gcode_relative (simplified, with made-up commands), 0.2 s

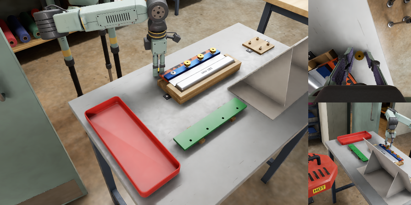R 676 148 21, 0 0 -100, -97 26 0, 36. Base. Camera 1336 -186 603, -62 30 -73, 45 89 -1

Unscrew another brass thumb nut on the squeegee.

G91 G1 X0.0 Y0.0 Z17.9 A0.0 B-0.1 C-2.1 S35.8
